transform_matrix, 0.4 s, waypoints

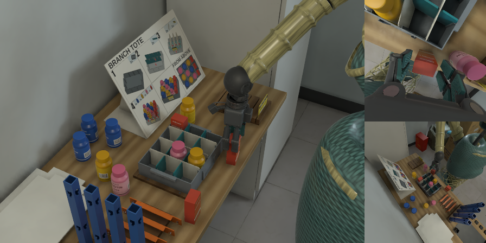R 454 147 97, 0 0 -100, 67 -74 0, 69. Base. Camera -461 813 1187, 66 -34 -67, -47 -88 -1
matrix: 0.739 0.674 -0.003 0.454 0.674 -0.739 0.004 0.147 0.000 -0.005 -1.000 0.097; gripper: 0.069
base: 0.000 0.000 0.000

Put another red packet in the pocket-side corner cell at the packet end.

matrix: 0.738 0.675 -0.003 0.454 0.675 -0.738 0.003 0.147 0.000 -0.004 -1.000 0.097; gripper: 0.046
